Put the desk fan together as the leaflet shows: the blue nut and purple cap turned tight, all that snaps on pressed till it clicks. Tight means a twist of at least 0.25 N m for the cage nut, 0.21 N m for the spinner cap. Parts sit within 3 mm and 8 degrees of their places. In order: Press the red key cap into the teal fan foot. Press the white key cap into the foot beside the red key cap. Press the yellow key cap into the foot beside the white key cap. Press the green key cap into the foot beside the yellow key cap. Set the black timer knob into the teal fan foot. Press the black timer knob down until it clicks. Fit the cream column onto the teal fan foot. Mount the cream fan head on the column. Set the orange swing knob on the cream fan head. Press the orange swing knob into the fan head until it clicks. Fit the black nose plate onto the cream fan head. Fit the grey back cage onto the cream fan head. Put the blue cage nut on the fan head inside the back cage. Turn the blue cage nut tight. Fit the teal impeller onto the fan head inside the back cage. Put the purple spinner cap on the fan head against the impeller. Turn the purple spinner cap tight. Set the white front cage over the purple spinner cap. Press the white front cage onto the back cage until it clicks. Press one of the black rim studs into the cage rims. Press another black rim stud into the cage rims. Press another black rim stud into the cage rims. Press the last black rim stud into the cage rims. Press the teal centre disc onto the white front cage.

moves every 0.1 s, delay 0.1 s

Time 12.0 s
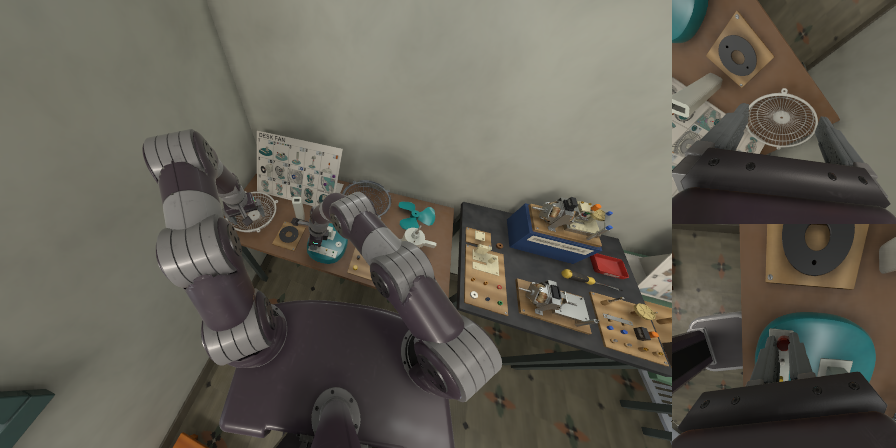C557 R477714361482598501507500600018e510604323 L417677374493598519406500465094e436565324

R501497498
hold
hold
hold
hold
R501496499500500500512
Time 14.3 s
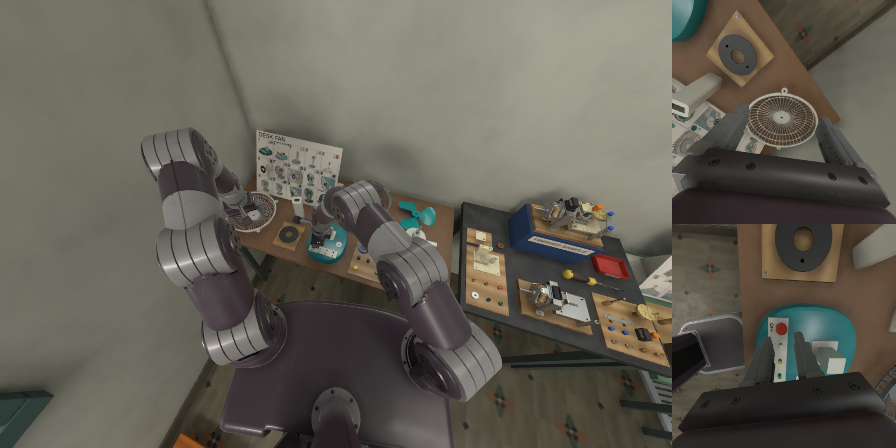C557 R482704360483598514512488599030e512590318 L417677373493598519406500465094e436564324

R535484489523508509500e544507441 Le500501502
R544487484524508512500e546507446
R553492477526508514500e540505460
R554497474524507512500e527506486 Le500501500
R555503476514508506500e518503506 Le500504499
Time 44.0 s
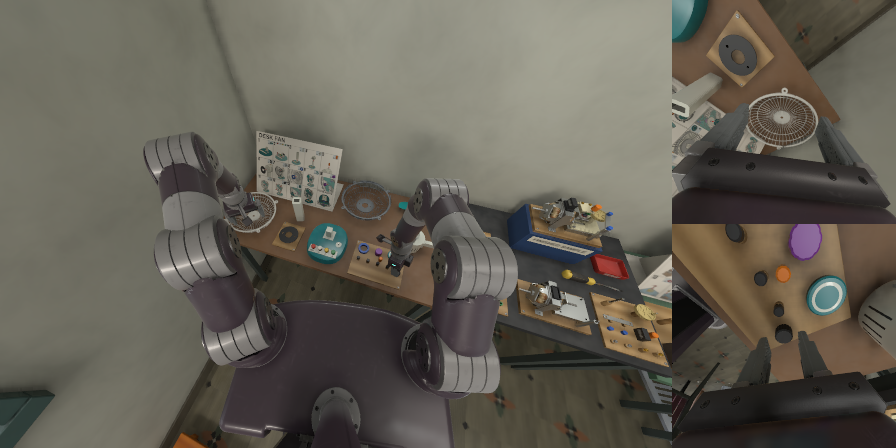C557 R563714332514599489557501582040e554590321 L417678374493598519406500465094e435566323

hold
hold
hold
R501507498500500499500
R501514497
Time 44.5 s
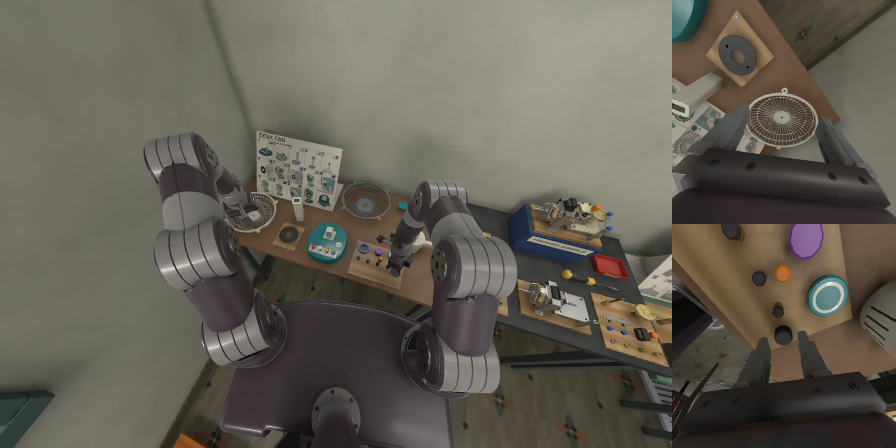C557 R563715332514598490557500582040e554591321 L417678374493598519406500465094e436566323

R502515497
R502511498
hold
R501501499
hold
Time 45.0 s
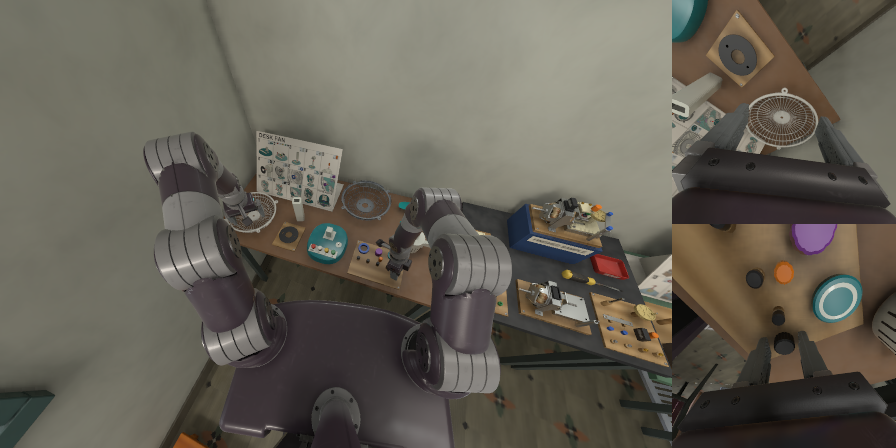C557 R564721332515598490558500582040e554597321 L417678374493598519406500465094e436566323

hold
R500499499500500500460
hold
hold
hold
R501492499500499500500
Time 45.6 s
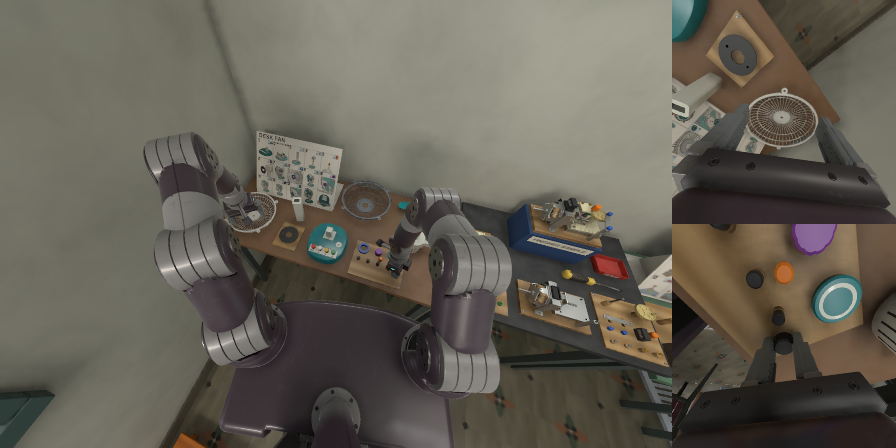C557 R563721332515598489558500582026e554597321 L417678374493598519406500465094e436566323

R500479499
R494468503500493500500
R485464508499484501500
R474468513499476501500
R466478518499473501500
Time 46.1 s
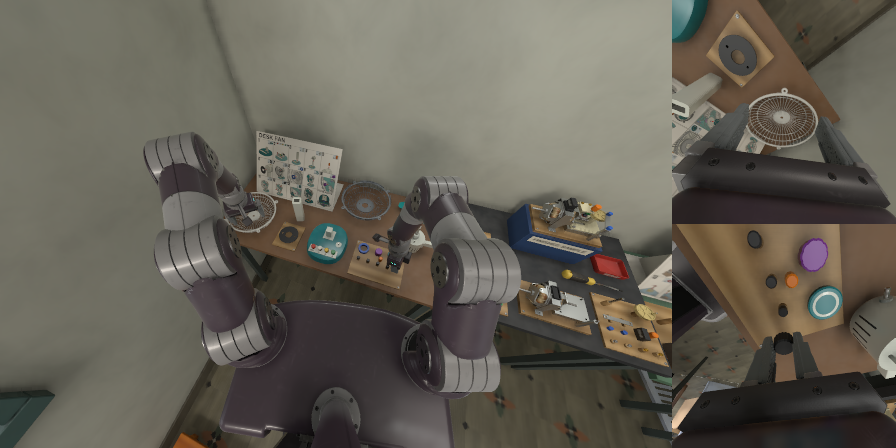C557 R559708334516598492544500590026e551586320 L417678374493598519406500465094e436566323

R459487522500472501500
R454493525501472501500
R451496526501472501500
R448496526500472501500
R446496526500471501500
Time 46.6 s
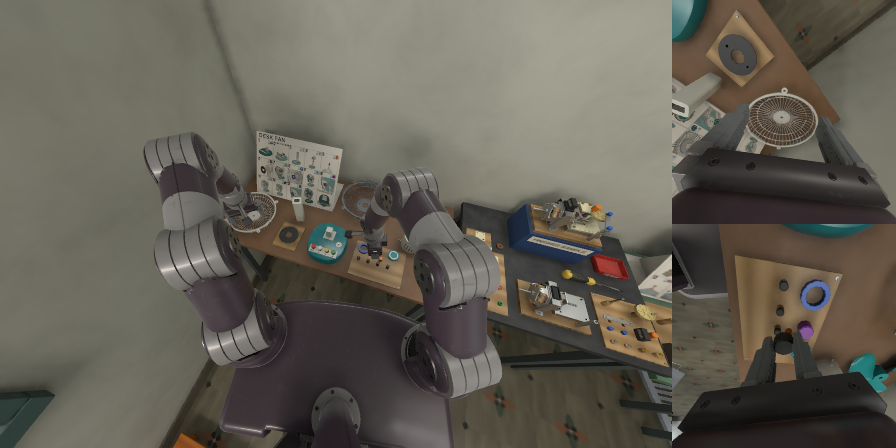C557 R537703347518598500495501600026e536582320 L417678374493598519406500465094e436566323

R445496525500471501500
R446497524500472501500
R450500522500473501500
R460506517501476501500
R472512512502480501500
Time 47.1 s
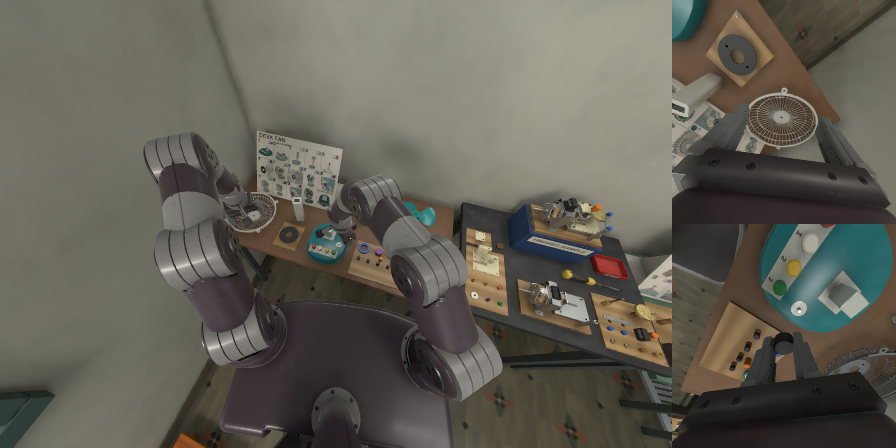C557 R511702360515599507448502586026e520587320 L417678374493598519406500465094e436566323

R484515507502486501500
R493515503501492500500
R499512500
hold
hold
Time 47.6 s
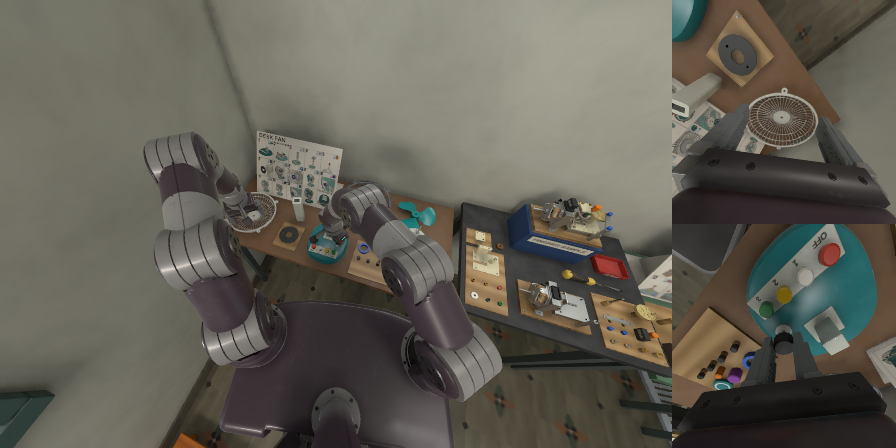C557 R505709363514598511434501575026e516596320 L417678374493598519406500465094e436566323

R500499499
hold
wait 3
R501503500
R502508500500500501500
R502509500
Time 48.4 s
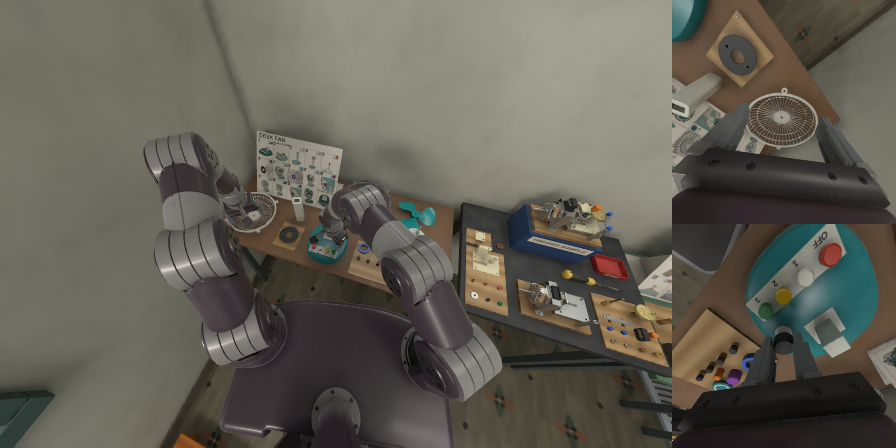C557 R504710363514598511434501575026e515596320 L417678374493598519406500465094e436566323

R501507499
R501503499500500500500
hold
hold
R501502499
R501506499
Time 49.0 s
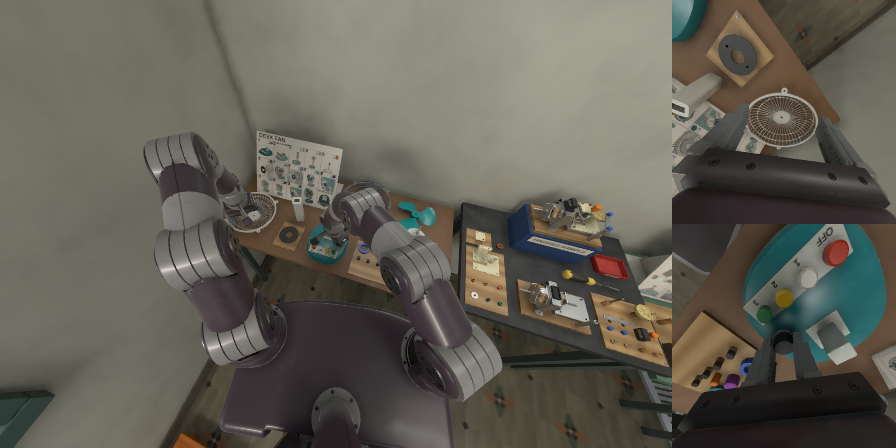C557 R505713363513599511434500575026e516599321 L417678374493598519406500465094e436566323

R501508499
R501508499
R501510499
R501512499
hold
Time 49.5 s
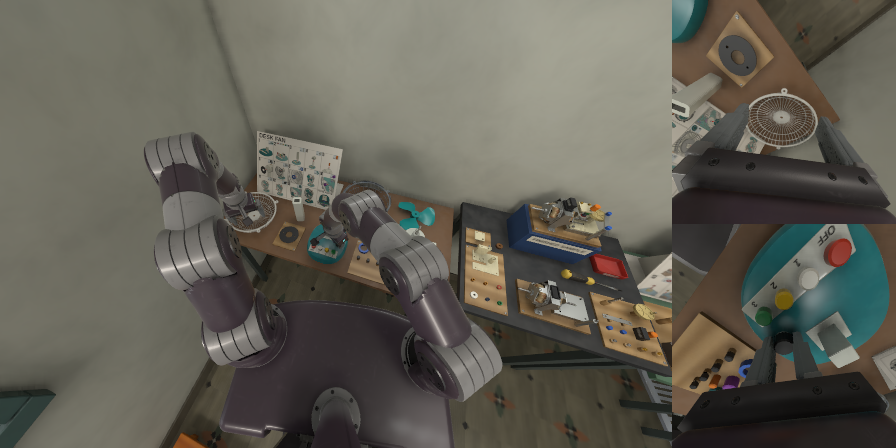C557 R505714364513598511434500575027e515601322 L417678374493598519406500465094e436566324

hold
hold
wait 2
R501505499
R501501499
R501499499
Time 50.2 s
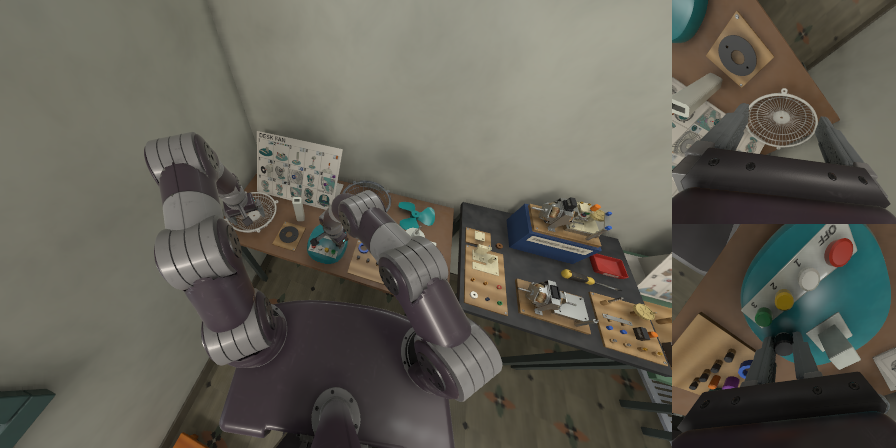C557 R505715364513598511434500575026e515602322 L417678374493598519406500465094e436566324

R501497499
R501496499
hold
hold
hold
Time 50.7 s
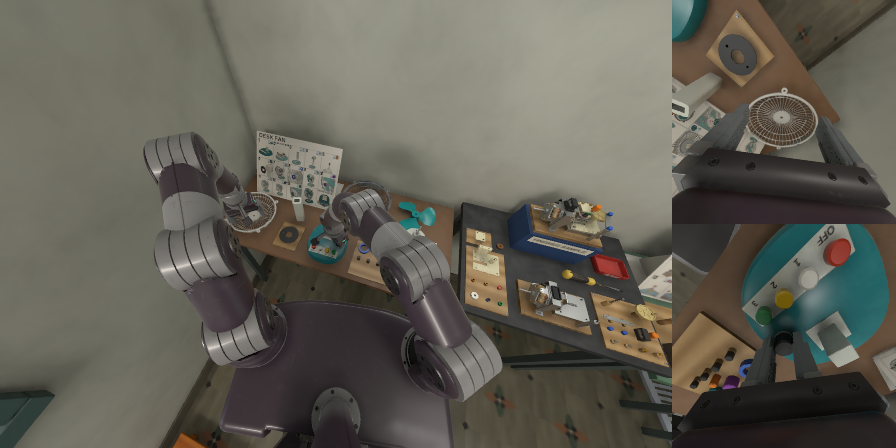C557 R505714363513599511434500575026e516600321 L417678374493598519406500465094e436566323

R500498499
R500497499
R501497499
hold
hold
hold
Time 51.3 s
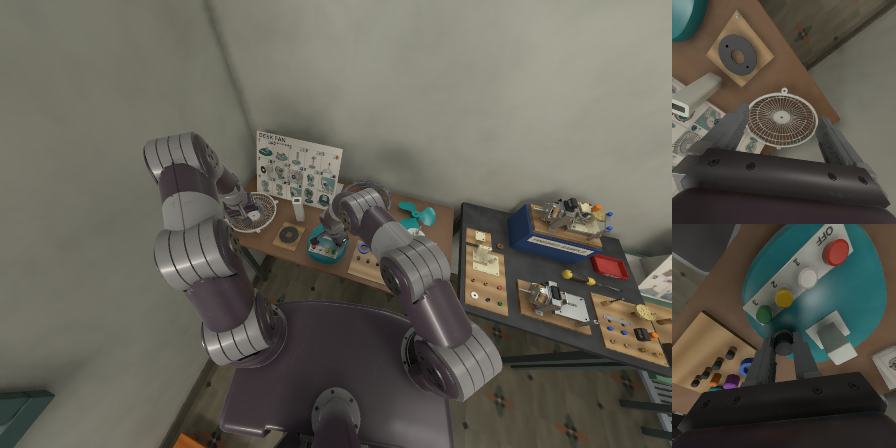C557 R505713363513599511434500575026e516600321 L417678374493598519406500465094e436566323

R501495499
R500491499
R500491499
R501493498
R501496498
R501498499
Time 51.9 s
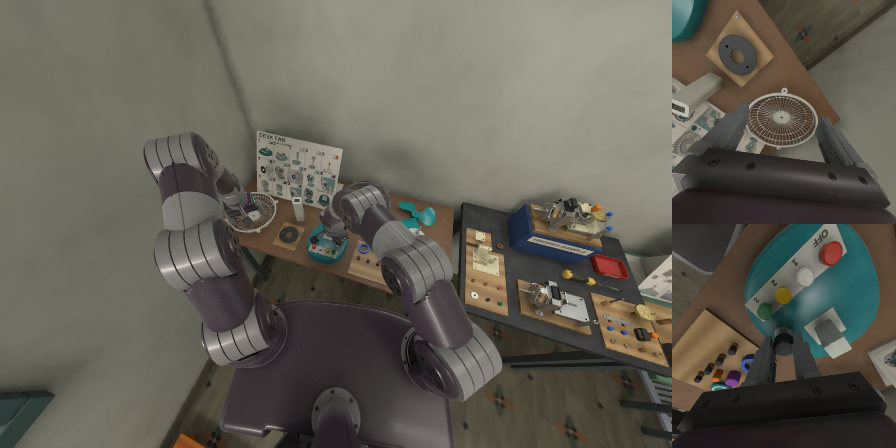C557 R505710363513599511434500575026e516597321 L417678374493598519406500465094e436566323

hold
hold
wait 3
R501503499
R501508499499500500500
R501509499
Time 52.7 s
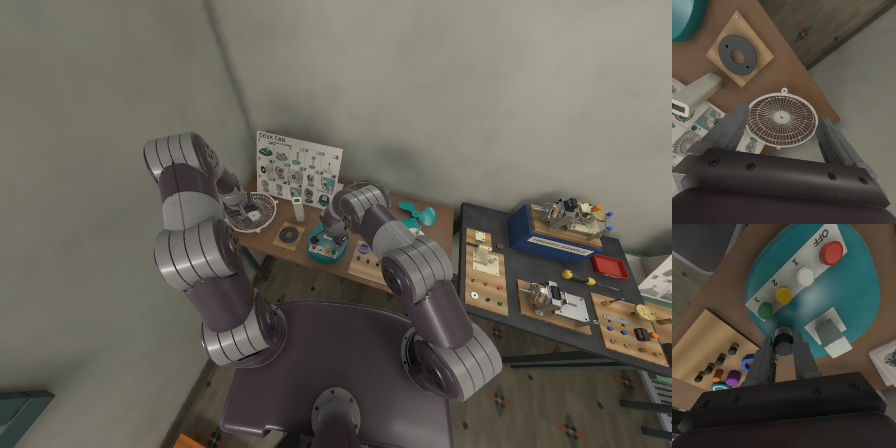C557 R505711363513599511434501575026e516597321 L417678374493598519406500465094e436566323

R501506499500500500500
hold
R501500499
hold
hold
R501502499
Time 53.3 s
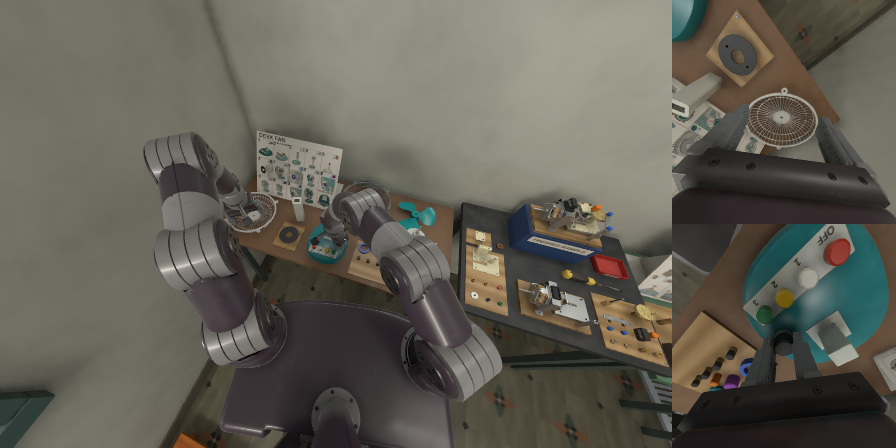C557 R505713363513599510434501575026e516600321 L417678374493598519406500465094e436566323

R501505499
R501506499
R501504499
hold
hold
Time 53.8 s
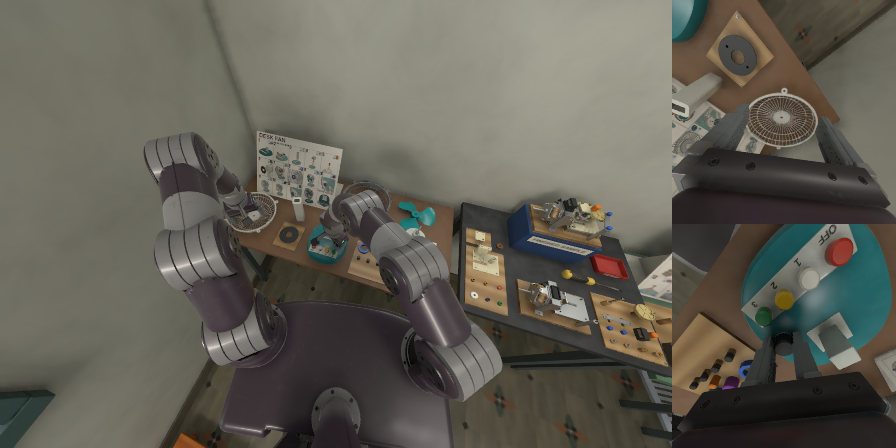C557 R505715364513599511434501575026e516602322 L417678374493598519406500465094e436566323

hold
R501502499
R501500499
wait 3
R501500499500500500510
hold
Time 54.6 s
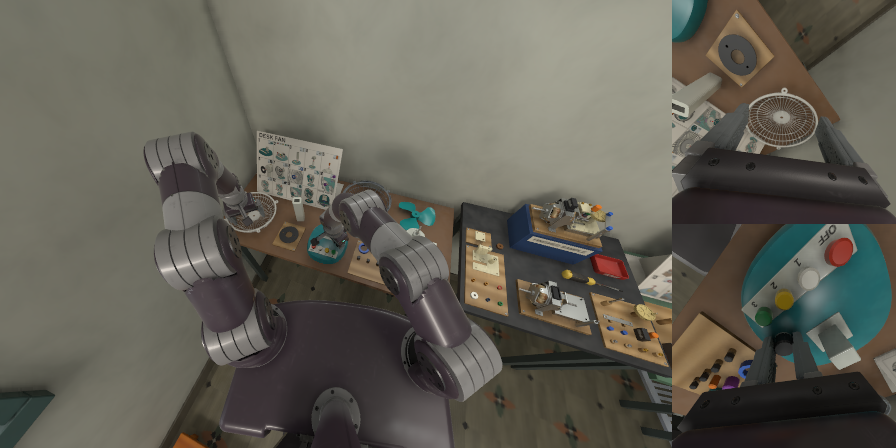C557 R505714363513599510434501575026e516601322 L417678374493598519406500465094e436566323

hold
hold
hold
hold
R500494498
R499486497
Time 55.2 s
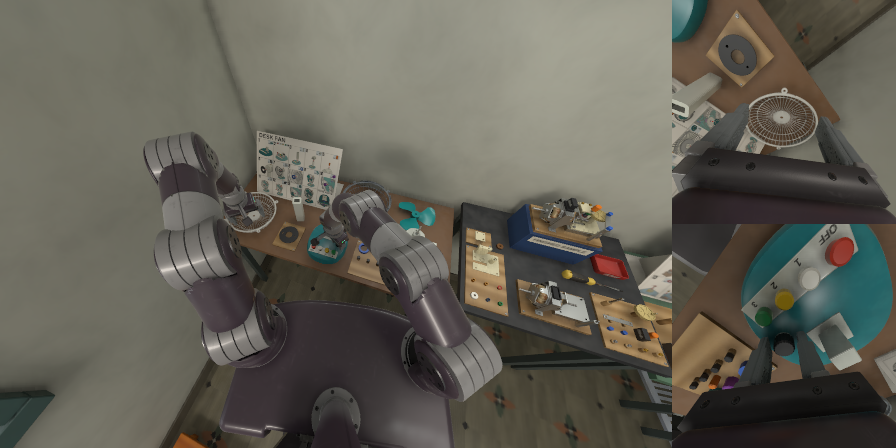C557 R505715363513599510434501575036e516601321 L417678374493598519406500465094e436566323

R499480496500503501500
R500478495499508503500
R502481494498514505500
R505487495497519506500
R505494497496522506500
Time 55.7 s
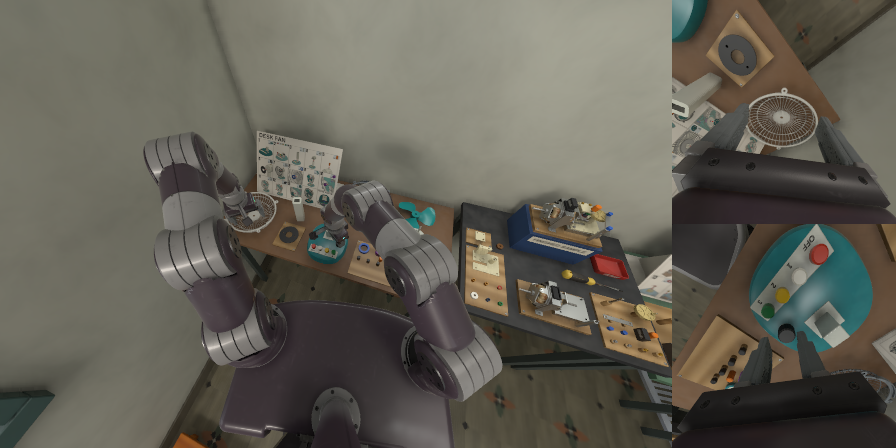C557 R505705361510599507446499584036e517593320 L417678374493598519406500465094e436566323

R504499500496522506500
R501503503497519505500
R499507505498516504500
R498509504499511503500
R499510502499506502500
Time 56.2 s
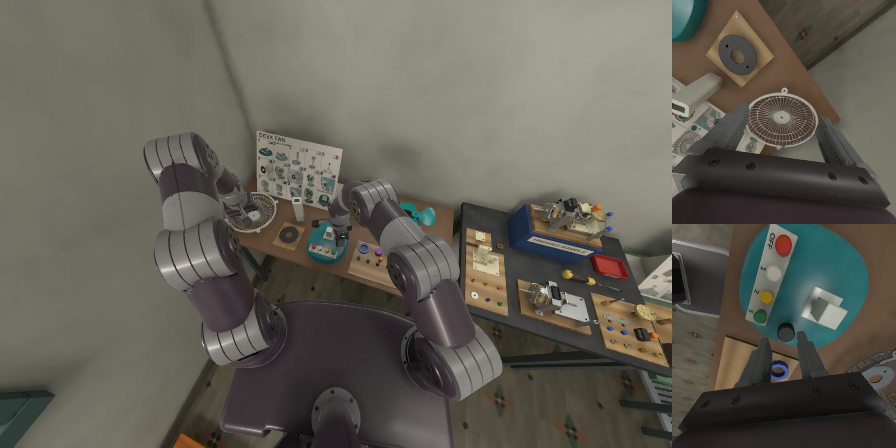C557 R505707362502600499478501597036e521594323 L417678374493598519406500465094e436566323

R500508500
hold
hold
R501500499
hold
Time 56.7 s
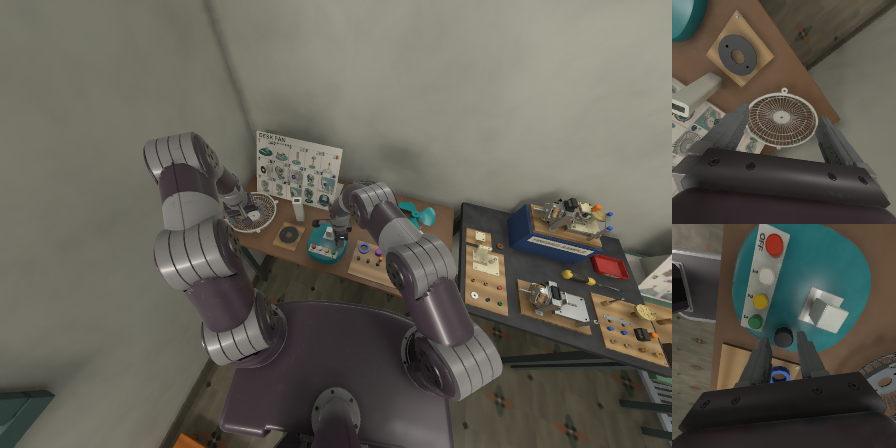C557 R505710363501600499481502598036e521598324 L417678374493598519406500465094e436566323

hold
R500499499500500500463
hold
hold
hold
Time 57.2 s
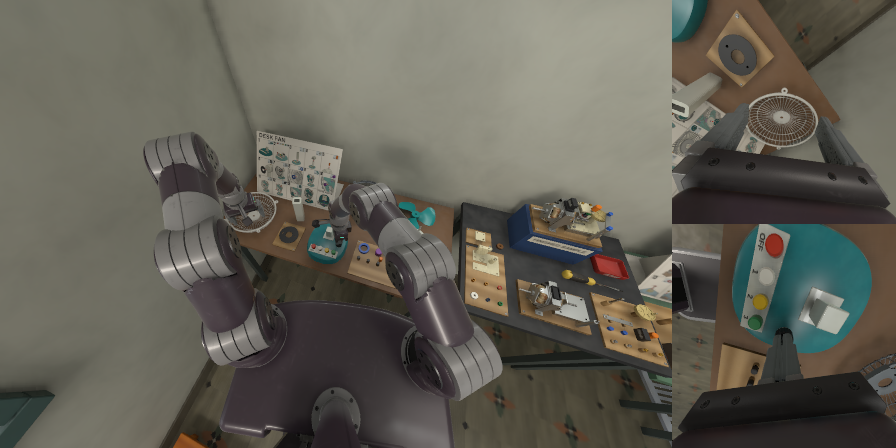C557 R505710363501600498481502598000e521598324 L417678374493598519406500465094e436566323

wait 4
R501503499
R501507499
R501509499
R501509499
R501511499
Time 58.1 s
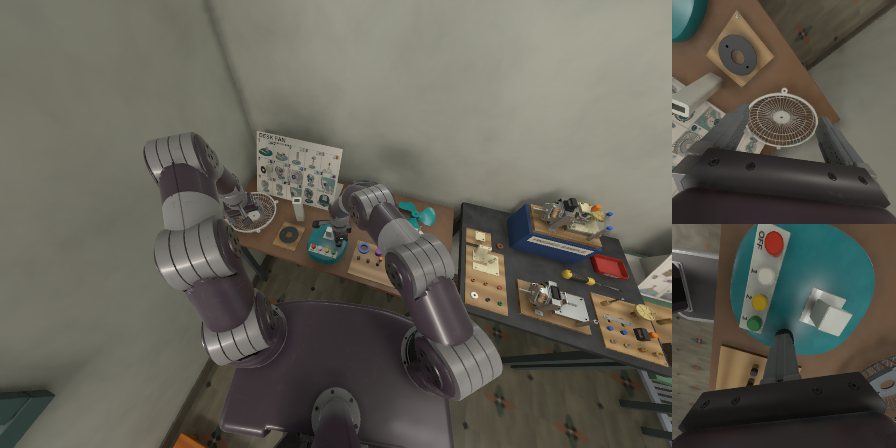C557 R505711363501600499481502598000e521600325 L417678374493598519406500465094e436566323

R501513499
hold
R501513499
hold
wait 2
R501507499
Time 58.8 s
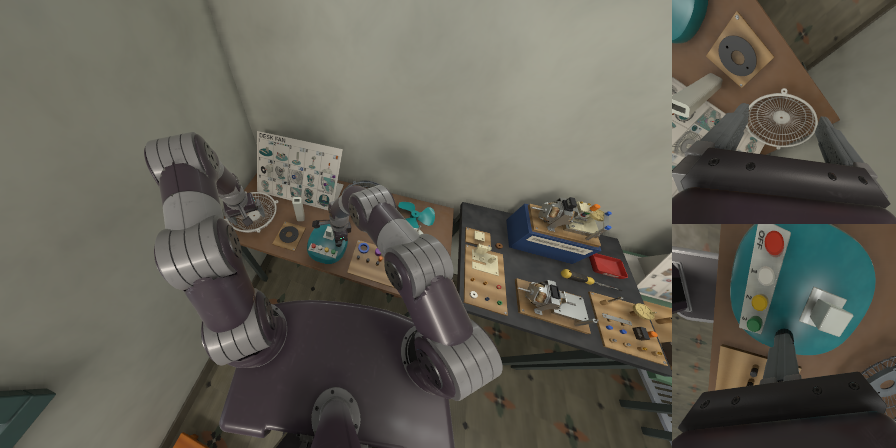C557 R504712364501600499481501598000e521601326 L417678374493598519406500465094e436566325

R501501499
R501494499
R501487499
R501485499
R501488498
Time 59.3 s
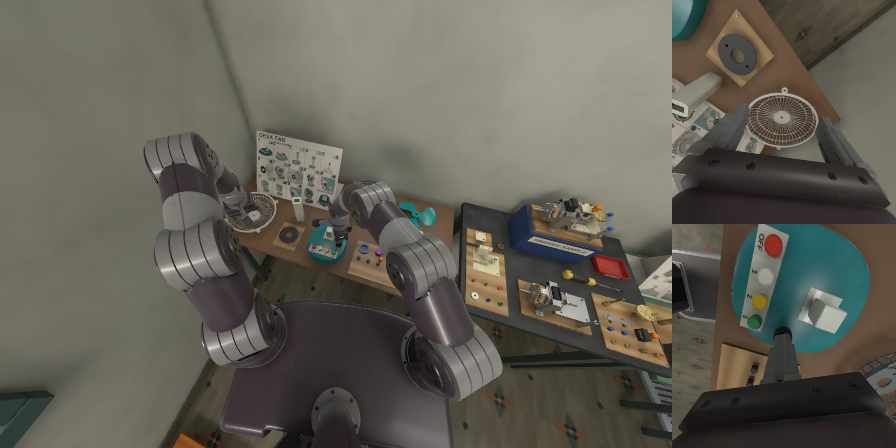C557 R505708363501600499481502598000e521598323 L417678373493598519406500465094e436566322

hold
R500498499
hold
hold
R511495498501495501500 L512500505500502500462
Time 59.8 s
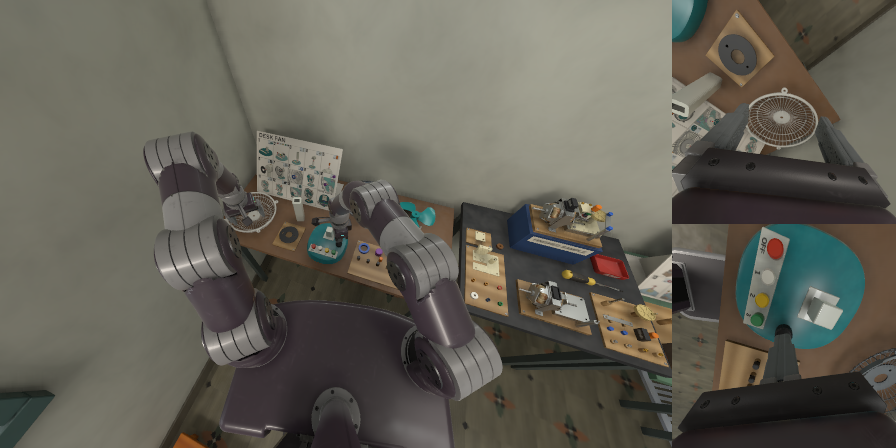C557 R505707363501600498481502598000e521595323 L417678374493598519406500465094e436566323

R522490496502490501500 L524501513501505500500
R537485495504483501500 L537501522501509500500
R547481494504478500500 L545502528502511500500
R553478493505475499500 L549502531503512500500
R556477493505475498500 L550503531503512500500
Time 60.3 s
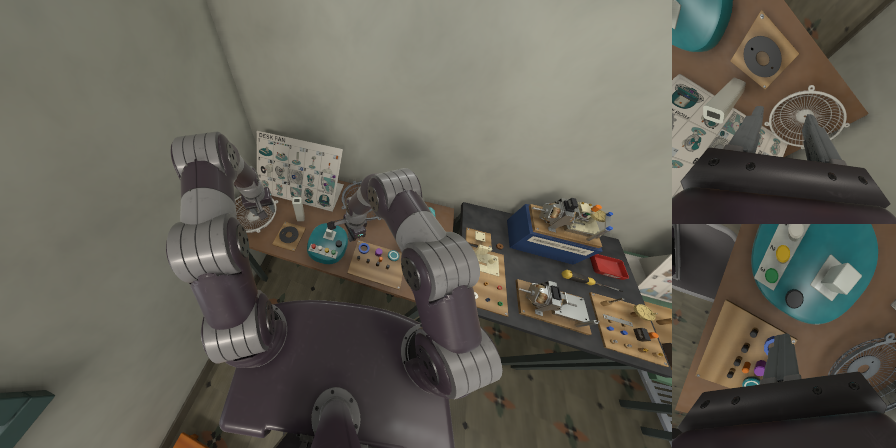C557 R520700361499600504455496589000e530586323 L433679384495598521403500478056e443568327

R557477493505475498500 L550504530502512501500
R557477492505475497500 L548505530502512501500
R558477492505475495500 L541509526502511500500
R558477492504476494500 L531513521502508499500
R556477492504477493500 L517515512502504499500
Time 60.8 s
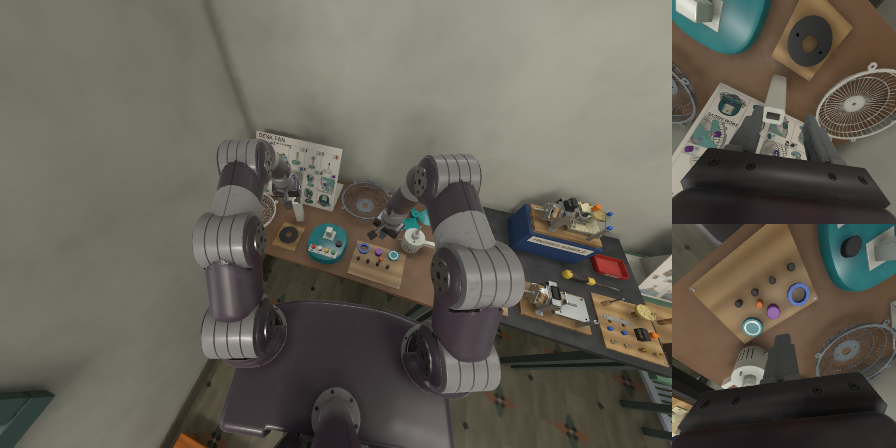C557 R549688357499599513420491560000e548571317 L456683399499597524400499498056e456576335

R554477493504478492500 L506513506
R548480494503481493500 L500507502
R540484495502485494500
R528489496501489495500
R518492497501493496500
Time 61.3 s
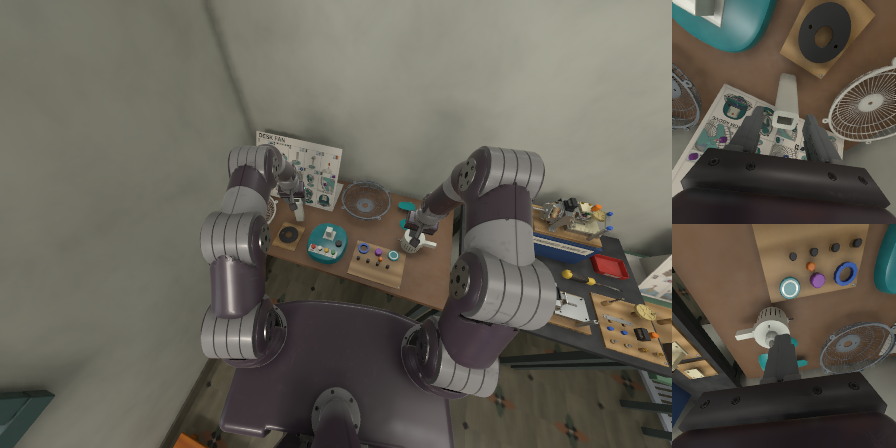C557 R573679354504598520405498530000e562563310 L459688402500597526400500500056e458582337

R509496498
R503498499500499499500
hold
hold
hold
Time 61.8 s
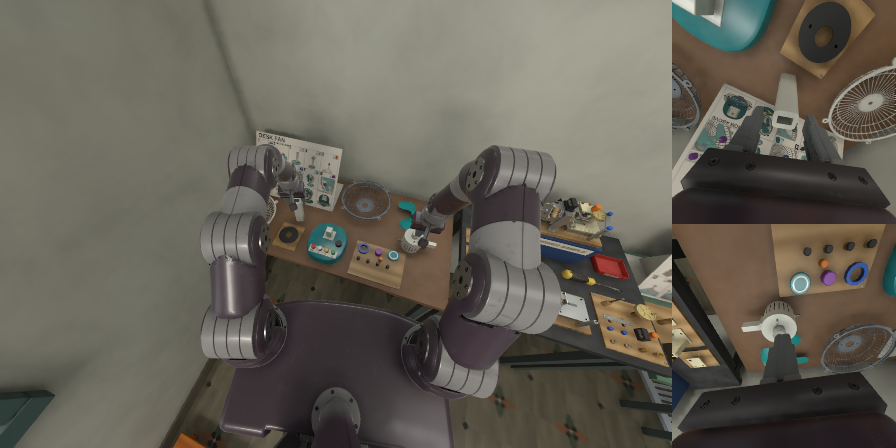C557 R576678354505598520403500525000e564561308 L459688402500597526400500500056e458582337

hold
L499499499
hold
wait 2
L498505503500501500500
L497511507
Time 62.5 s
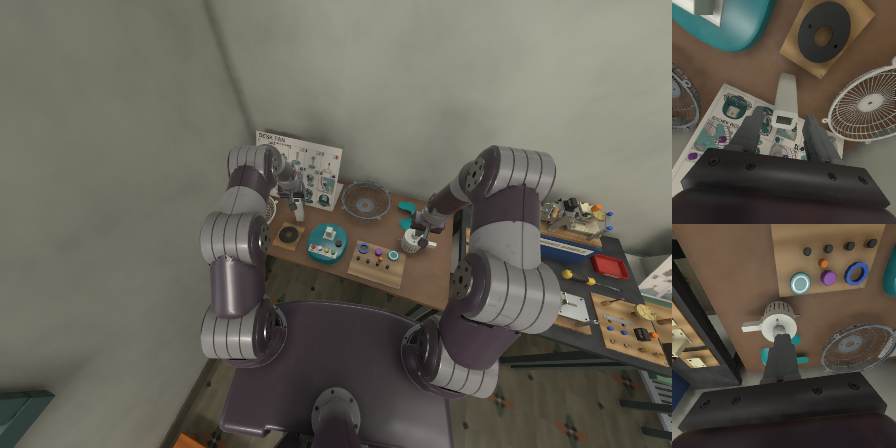C557 R576678354505598520403500525000e564561308 L458688402500597526400500500056e458582337

L497515507
L499516505501500501500
L500515504
L500511502
L500505501
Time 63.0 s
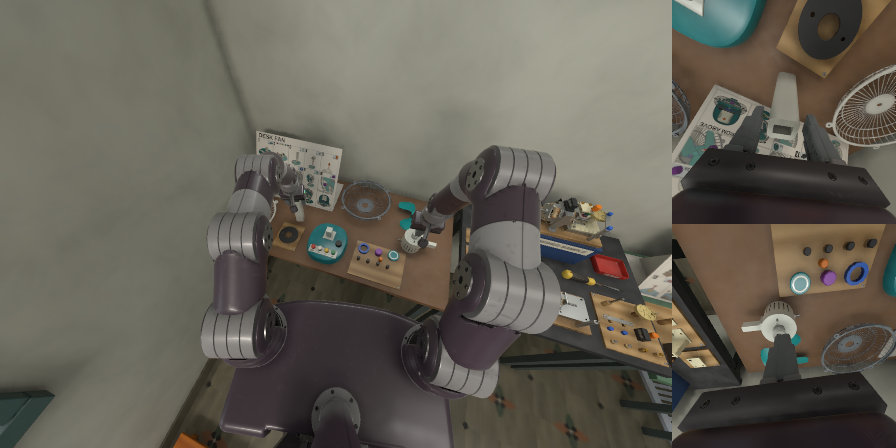C557 R576678354505598520403500525000e564561308 L458696405499597526400499501056e457590340

hold
L500499499
hold
L500499499500500500460
L500499499500500500460
L500499499500500500460
hold
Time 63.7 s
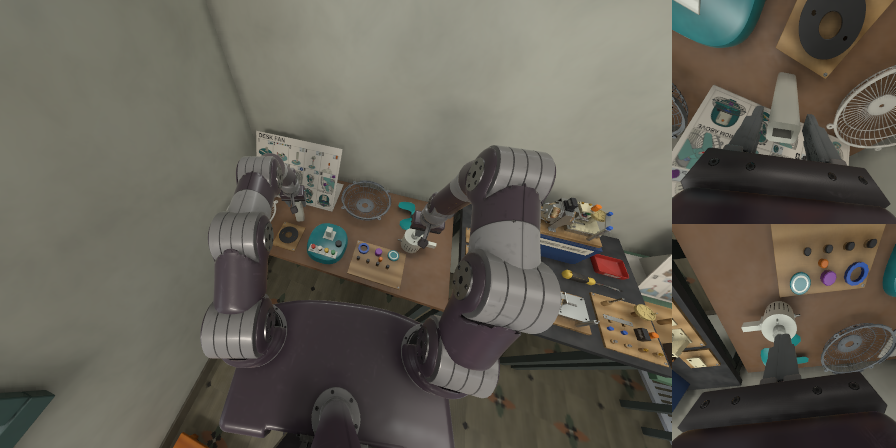C557 R576678354505598520403500525000e564561308 L458697405499596526400499501056e457592341

L500499499500500500460
L500499499500500500490
L500497499500500499490
L500486499500500499490
L500473499500499500500
Re501498506 L503464495499493500500e501488497
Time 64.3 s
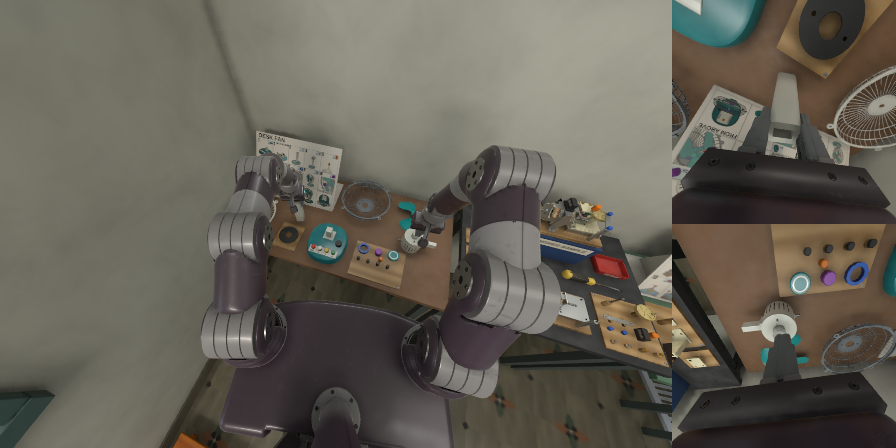C557 R576678354505598520403500525000e564561308 L458695405500597526400500501037e457590340

L508461491498486499500
L514462486497479498500
R501500499 L520466481496475498500
L526471477496473499500
L531476474497472499500
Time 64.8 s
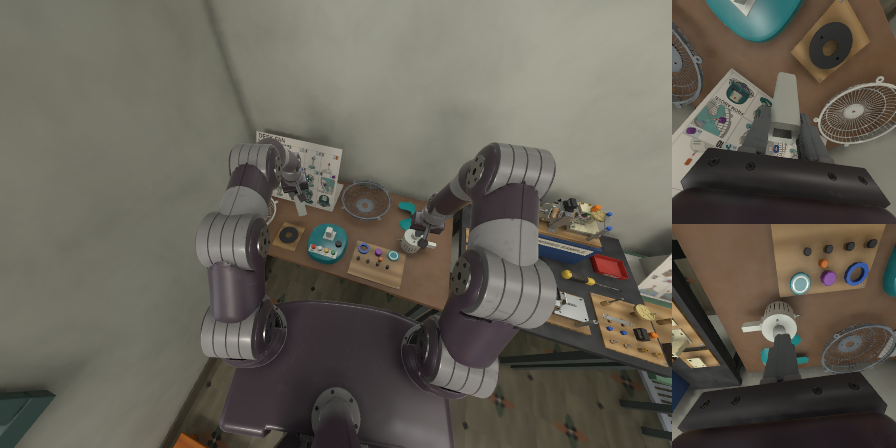C557 R576678354505598520403500525000e565561309 L463677401496597522404502473037e461578334

L536481470497472500500
L539484468498472500500
L540486468499471501500
L539489469500471502500
L534495473501473503500
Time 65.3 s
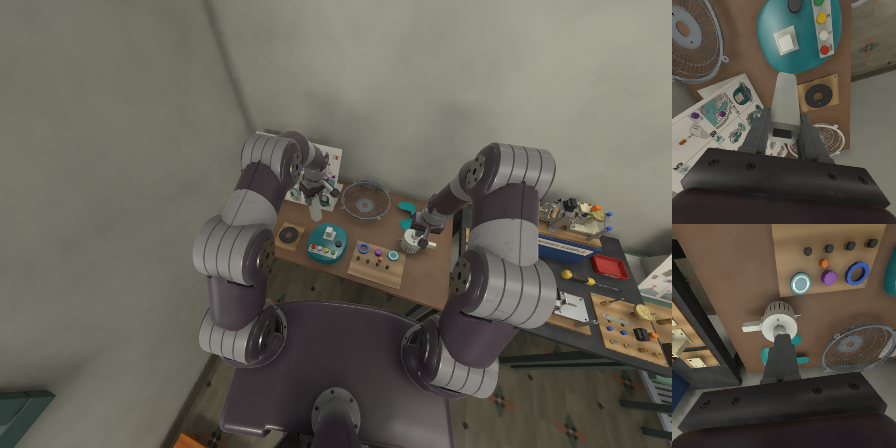C557 R576678354505598520403500525000e565561309 L481668386487598514429500430037e474568325

L527502478502474503500
L518510484502478503500
L510515489501483503500
L505517494501490501500
L501515497501496500500
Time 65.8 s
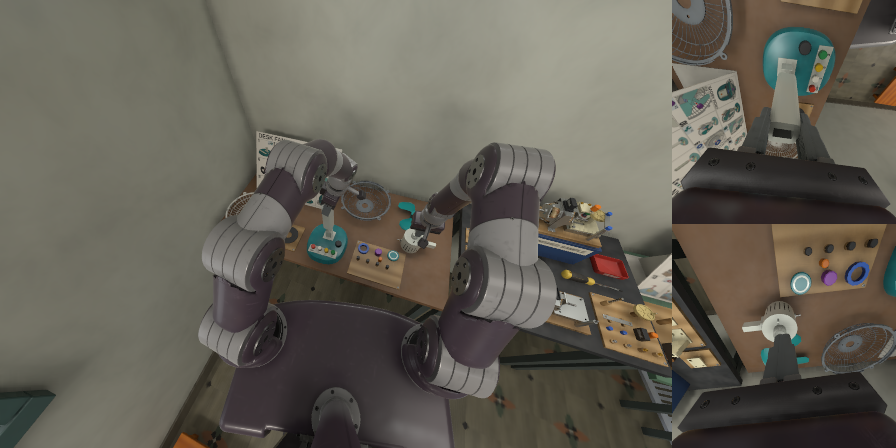C557 R576678354505598520403500525000e564561309 L493670376476597509464500407037e484571323

L500508498500499500500
hold
hold
L499499499
hold
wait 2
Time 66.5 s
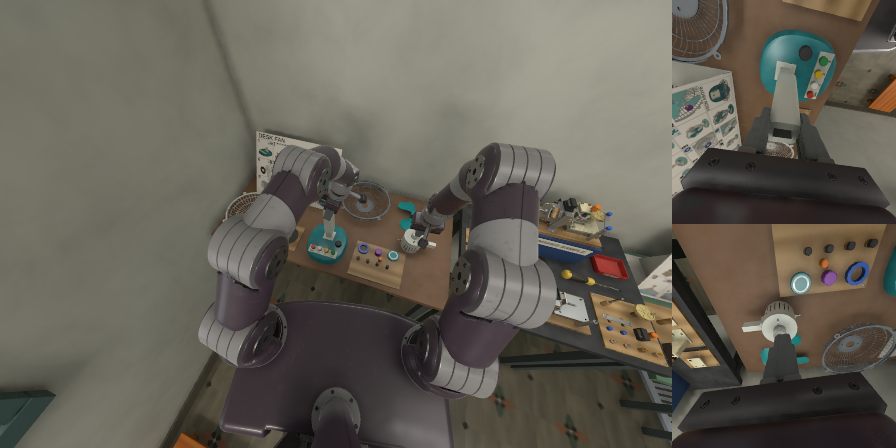C557 R576678354505598520403500525000e564561309 L494675376476597508467500405037e485573324

L498503501
L497507503
L498509502
L499506501
L499503499
hold
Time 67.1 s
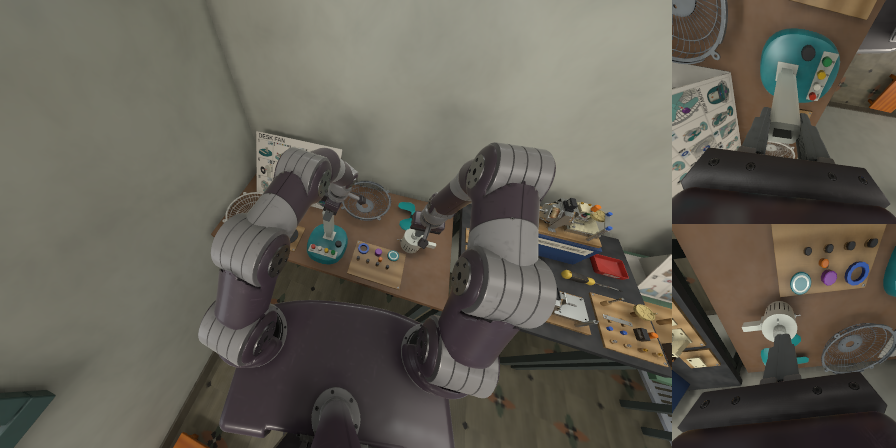C557 R576678354505598520403500525000e564561309 L493678377475597508467500405037e485576325

hold
hold
L500506499500500501500
L500512499
L499516499
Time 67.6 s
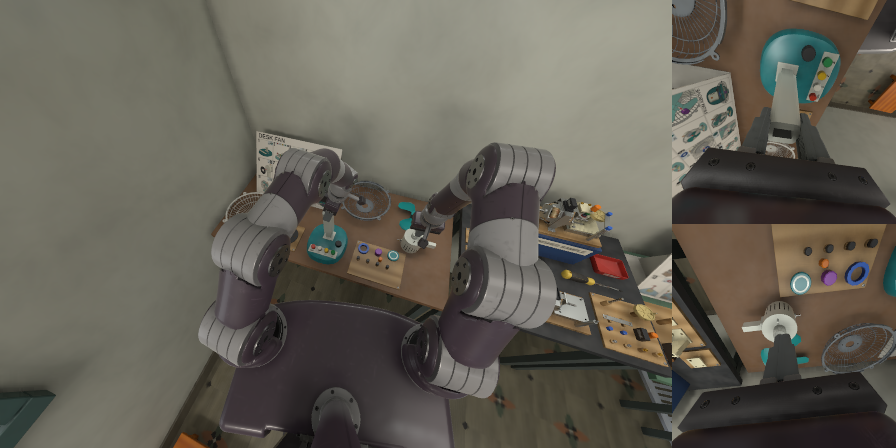C557 R576678354505598520403500525000e564561309 L493679377475597508467500405037e485577326

L499516499
L499515499
L499514499
L499512499
L499509500
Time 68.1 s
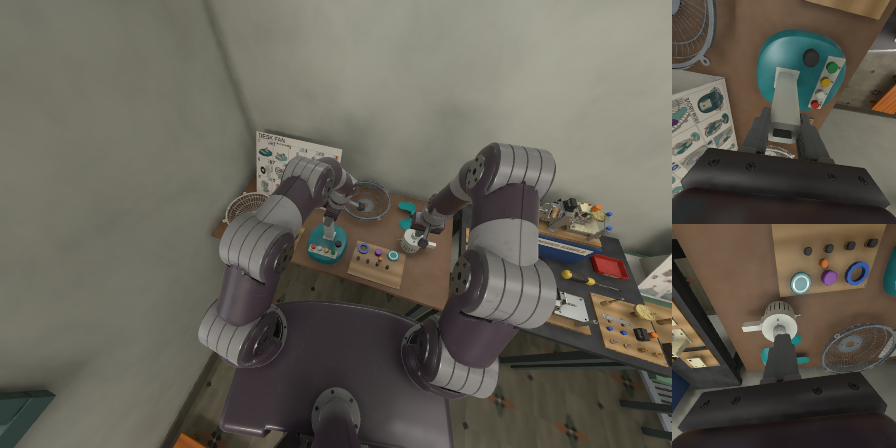C557 R576678354505598520403500525000e564561309 L493688377475596508467499405037e487583328

L498509500
L498511500
hold
L499500501500500500500
hold
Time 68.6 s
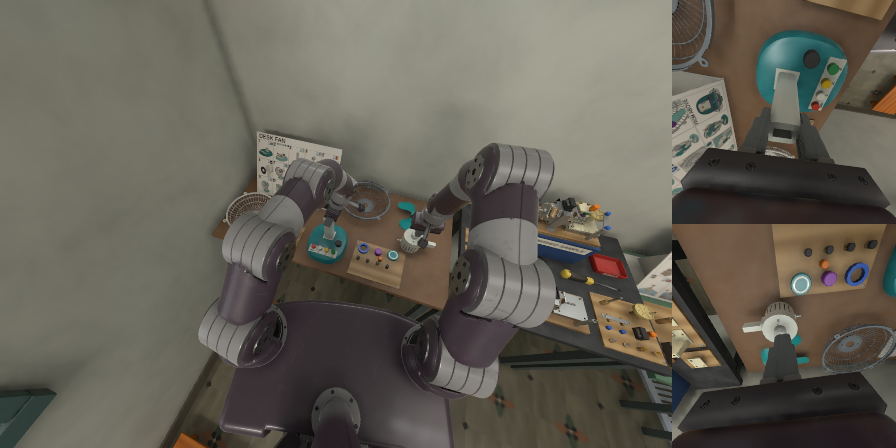C557 R576678355505598520403500525000e565561311 L493689378474596508467500405037e487585330

hold
hold
R499499499
hold
L500500500
L500499499
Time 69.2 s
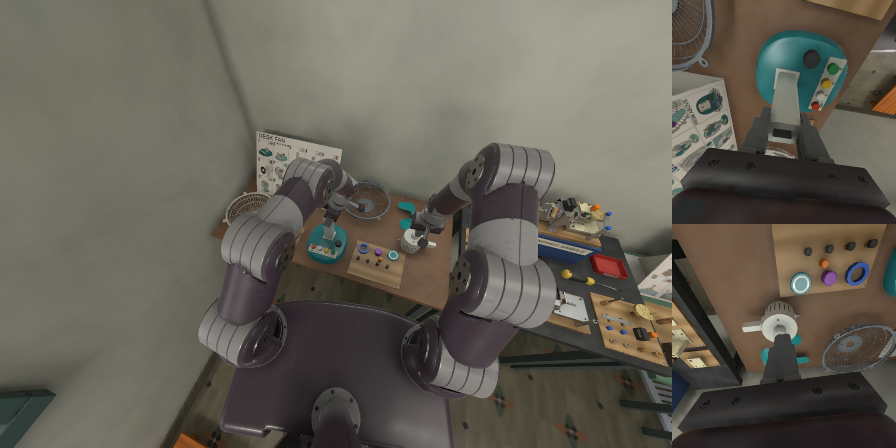C557 R576678354505598520403500525000e564561310 L493689377474596508467500405037e487584329

hold
L499498499
L498497499
L498496499
hold
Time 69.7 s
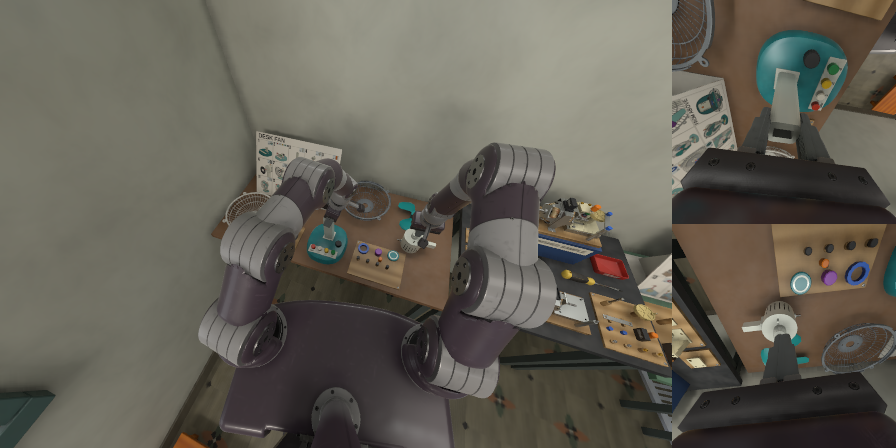C557 R576678354505598520403500525000e564561309 L493689377475596508467500405037e486584328

hold
R499499498500500500540 L498496499500500499540
R499499499500500500540 L498496499500500499540
R499499499500500500540 L499498499499500500540
R499499499500500500516 L499500499499500500516
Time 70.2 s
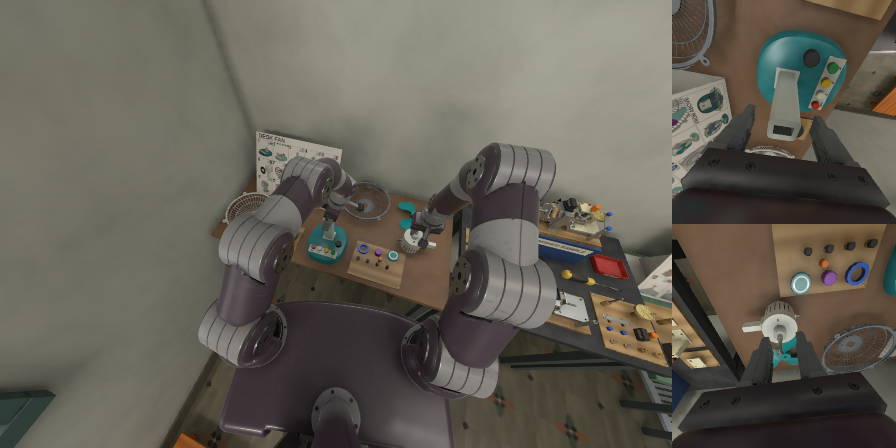C557 R576678354505598520403500525043e565561309 L493688377475597509468500405089e486583328

L500500500500500500500
hold
R502500503499500500500 L501495498
R507502511496502501500 L503484497
R513507519493503502500 L504476497500498499500
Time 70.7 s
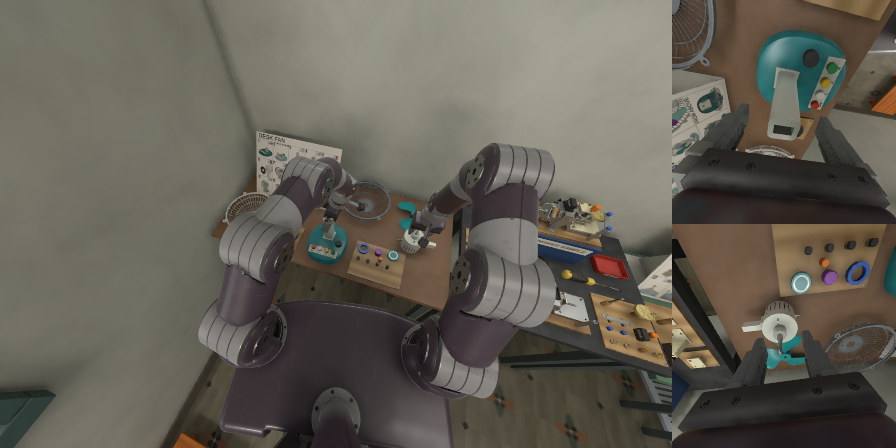C557 R577678355505598519403500525049e565562310 L494687377475596508468500405094e486583328

R517514527490505503500 L502475497500493498500
R516521527489504504500 L495482498501487497500
R509528517491502503500 L485494499502480496500
R502529505494500501500 L476505499503476496500
R499522500 L470512499503474496500
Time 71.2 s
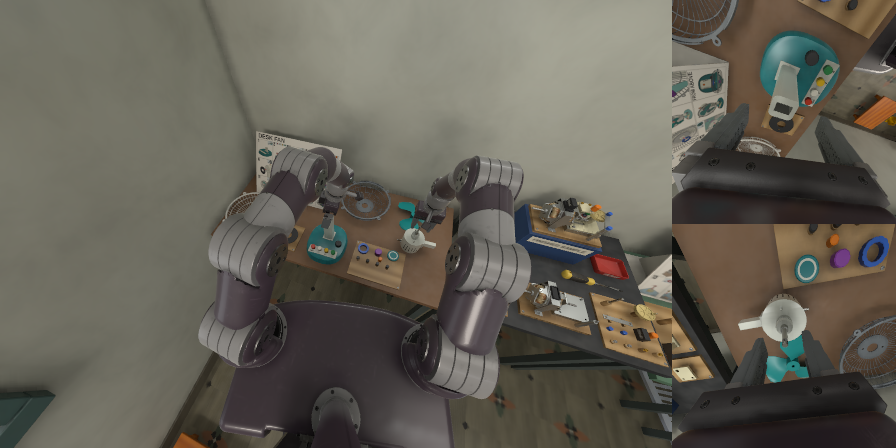C557 R583689366500600501405499531049e570577321 L490679376479598505489503401094e483576325

R499512499 L468515500503474496500
R499505499 L468518500502474496500
L469519501502474496500
L470519502503474496500
L471519502503474496500
